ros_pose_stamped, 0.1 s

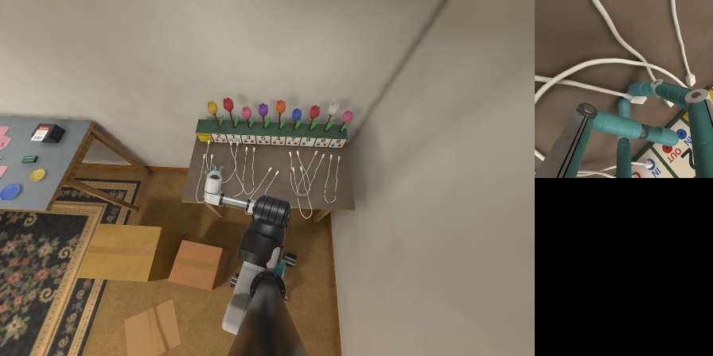R 477 -483 857, 38 -52 -77, 45 -62 64, 39, tips 0 54 154, 10 6 199, -10 6 199. Base. Head -72 66. Camera -8 -65 1991, 12 -38 -91, -95 -31 0
pose: {position: {x: 0.4766, y: -0.4825, z: 0.8568}, orientation: {x: 0.893, y: 0.292, z: 0.108, w: 0.325}}
gripper: {position: 0.0386}
thumb: {thumb_x: 0.0000, thumb_y: 0.0537, thumb_z: 0.1545}
index: {index_x: 0.0101, index_y: 0.0060, index_z: 0.1986}
middle: {middle_x: -0.0101, middle_y: 0.0059, middle_z: 0.1985}
base: {forward: 0.0000, left: 0.0000, turn_left: 0.000}
head: {pan: -1.260, tilt: 1.151}

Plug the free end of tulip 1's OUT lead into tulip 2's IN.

pose: {position: {x: 0.4766, y: -0.4824, z: 0.8567}, orientation: {x: 0.893, y: 0.292, z: 0.108, w: 0.325}}
gripper: {position: 0.0211}
thumb: {thumb_x: 0.0000, thumb_y: 0.0529, thumb_z: 0.1540}
index: {index_x: 0.0027, index_y: 0.0020, index_z: 0.1966}
middle: {middle_x: -0.0027, middle_y: 0.0014, middle_z: 0.1964}
